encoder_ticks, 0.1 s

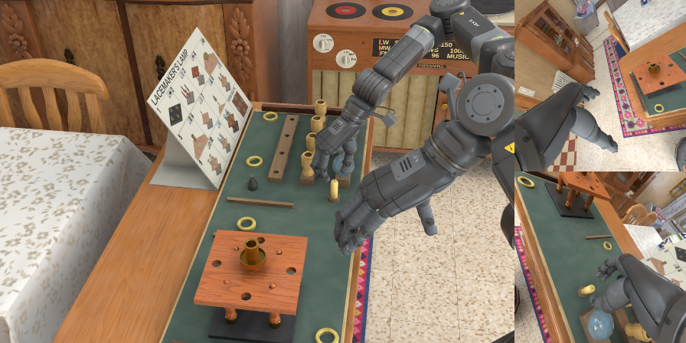R joints 85 88 -103 129 60 -42 30, 360 -311 99, 0 0 -100, 93 38 0, 36, tips 15 21 124, 24 72 125, 6 72 125, -10 40 66, -21 39 59. L joints 115 59 -68 117 90 -104 57, 379 244 433, 0 0 -100, -100 0 0, 96, tips 15 12 123, 21 -106 124, 4 -106 125, -13 -107 122, -28 -104 102. Torso joints 368. Base. Camera 545 818 994, 0 -79 -61, -100 4 -6
3020,3047,871,3518,2733,1566,2393,36,15,21,124,24,72,125,6,72,125,-10,40,66,-21,39,59,3360,2721,1279,3380,3072,870,2694,96,15,12,123,21,-106,124,4,-106,125,-13,-107,122,-28,-104,102,368,0,0,2048

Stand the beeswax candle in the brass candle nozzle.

3008,3043,864,3513,2714,1579,2404,31,15,28,123,23,69,125,6,69,124,-10,40,66,-22,39,59,3360,2721,1279,3380,3072,870,2694,96,15,12,123,21,-106,124,4,-106,125,-13,-107,122,-28,-104,102,368,0,0,2048
